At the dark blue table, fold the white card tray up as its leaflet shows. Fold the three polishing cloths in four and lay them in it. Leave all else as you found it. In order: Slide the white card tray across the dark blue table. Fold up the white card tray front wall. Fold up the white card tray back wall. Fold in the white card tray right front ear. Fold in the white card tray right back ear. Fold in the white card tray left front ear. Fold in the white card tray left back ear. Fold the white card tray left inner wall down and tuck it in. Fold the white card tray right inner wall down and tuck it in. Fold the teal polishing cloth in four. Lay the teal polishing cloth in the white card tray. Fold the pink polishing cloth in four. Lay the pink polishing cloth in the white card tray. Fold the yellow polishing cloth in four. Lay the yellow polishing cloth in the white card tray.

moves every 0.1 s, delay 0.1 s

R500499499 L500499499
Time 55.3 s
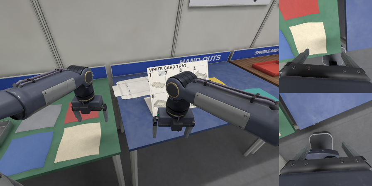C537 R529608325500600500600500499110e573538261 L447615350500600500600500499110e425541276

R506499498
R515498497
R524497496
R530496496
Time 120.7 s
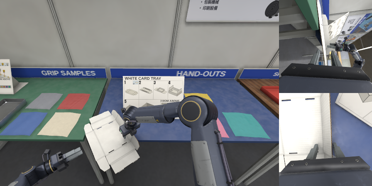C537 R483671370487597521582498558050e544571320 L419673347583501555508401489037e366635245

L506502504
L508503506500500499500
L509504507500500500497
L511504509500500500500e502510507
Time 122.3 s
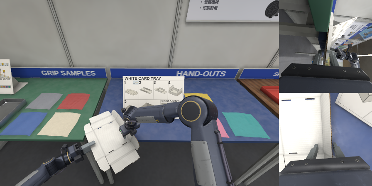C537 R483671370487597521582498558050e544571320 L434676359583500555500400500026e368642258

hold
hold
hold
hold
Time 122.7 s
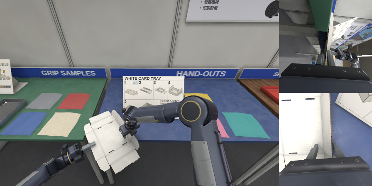C537 R483671370487597521582498558050e544571320 L435676359583500556500400500004e368642257

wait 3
R500499500
R499498501500501499500
R498497502499501499500
R498496503498501500500
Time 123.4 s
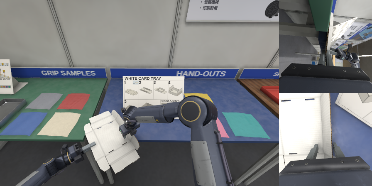C537 R483671371488597521582498557050e543571320 L434676359583500556500400500002e368642257

R498496503
R498496503499501500500
R497497502
R497497503499501500500
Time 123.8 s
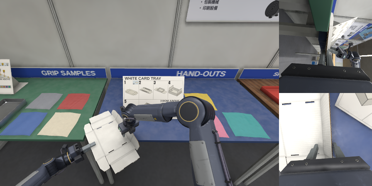C537 R481670372488597519583499556050e543573321 L435676359583500556500400500002e368642257

R498497503
R498497503499501500500
R498497503e500507504
R498497504e501507505
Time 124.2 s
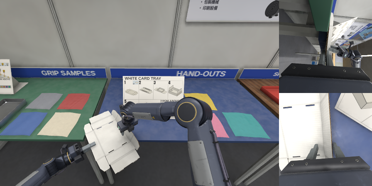C537 R480669374489598518583500555050e542574321 L435676359583500556500400500002e368642257

R498498504e500506504
R498498504
R498498504
R498497504
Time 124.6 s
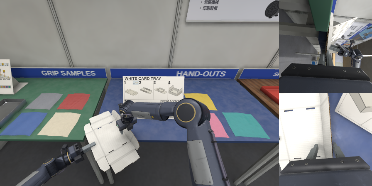C537 R479669376489598518583500555050e542577323 L435676359583500556500400500002e368643257

R497498503
R497498503
R498498504
R498498504
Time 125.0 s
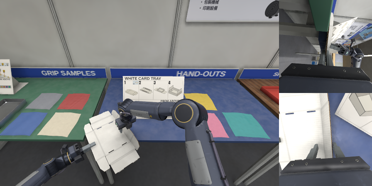C537 R477668378489598518584500555050e541578324 L435676359583500556500400500002e368643257

R498497504
R497497503
R497498503
R497498503
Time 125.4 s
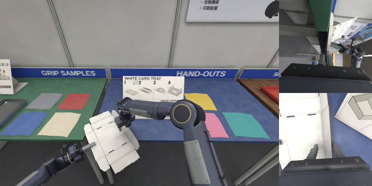C537 R476667380489598518584500555050e539579324 L435676359583500556500400500002e368643257

R497498502
R496497501
R496497499
R495498498
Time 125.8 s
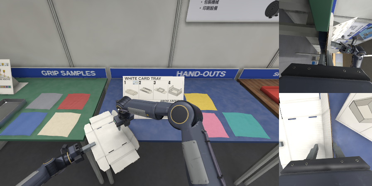C537 R474667381489598518583500555050e538581324 L435676359583500556500400500002e368643257

R495498497
R496498496
R496498496 L501498499500501500500
R495499495
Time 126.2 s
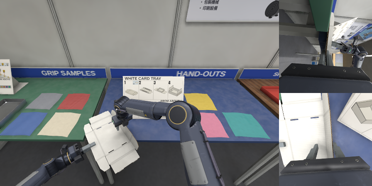C537 R472666381489598518584499555050e536580324 L434676359583500556500400500002e368643257

R495499495
R495499495
R496499496
R496499496
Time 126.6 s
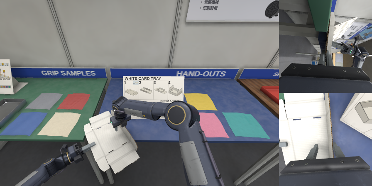C537 R470665379489598518584499555050e535580324 L434676359583500556500400500002e368642257

R496499496
R496499496
R495499496
R495500495
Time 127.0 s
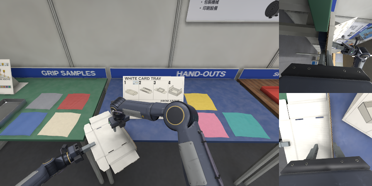C537 R468665378489598518584499555050e534580324 L434676359583500556500400500002e368642257

R495500495
R495501495
R495501496 L502499500
R496502496
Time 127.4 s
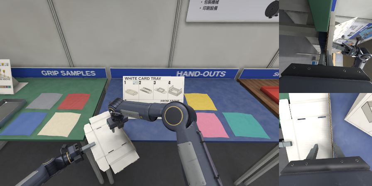C537 R466665376489598518584499555051e532580323 L434676359583500556500400500002e368642257

R496502496
R496503495
R496504496
R496504496
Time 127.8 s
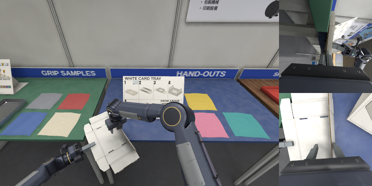C537 R464666375489598518584499555050e531580323 L434676359583500556500400500002e368642257

R496504496
R496505496
R497505496
R497505497
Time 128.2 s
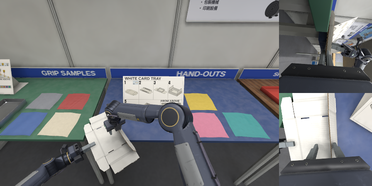C537 R462668374489598518583499555050e530581323 L434676359583500556500400500002e368642257

R498506497
R498506497
R498508497
R498509497
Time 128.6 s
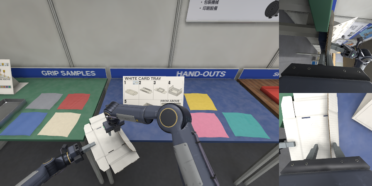C537 R461669374489598518584499555051e528582323 L434676359583500556500400500002e368642258

R501499499500500500500 L501499499500500500500
hold
L501499500
hold
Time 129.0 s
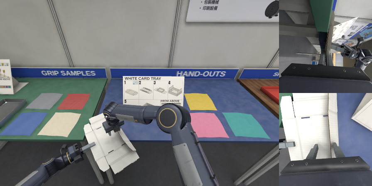C537 R461668373491598519584497555051e528581323 L434676359583501556500400500002e368642257

hold
hold
R501500499499500502500
R502499500498499502500
R505497501
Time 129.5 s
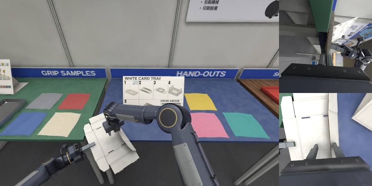C537 R461668373490598519584498555050e529581323 L434676359583501556501400500002e368642257

R507495503499500502500
R509494504499500502500
R511493505
R512493506
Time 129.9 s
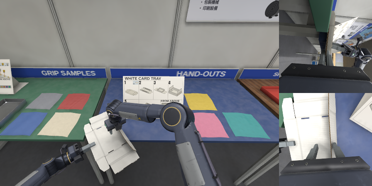C537 R463667375488598517583501556050e532581324 L434676359583501556501400500002e368642257

R511492506
R510490505
R509489504
R507490504
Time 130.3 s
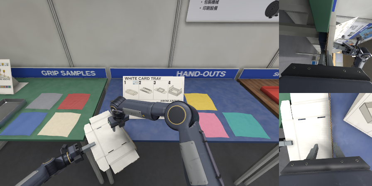C537 R468663377487598516583502556050e535580324 L434676359583500556500400500002e368642257

R506491503
R506493502
R504496501
R502498500
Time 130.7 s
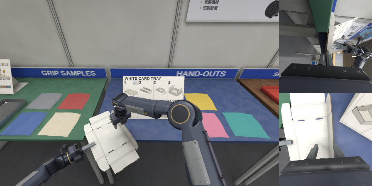C537 R470660379487598516583502556050e537579324 L434676359583501556500400500002e368642257

hold
hold
R506492495
R511484491
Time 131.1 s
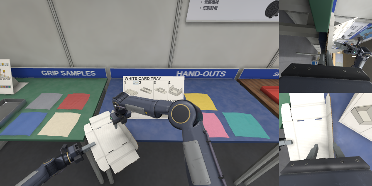C537 R470660379487598516583502555050e538579324 L434676359583500556500400500002e368642257

R515477489
R517476487
R520475485500501500500e518477486
R523475482500502500500
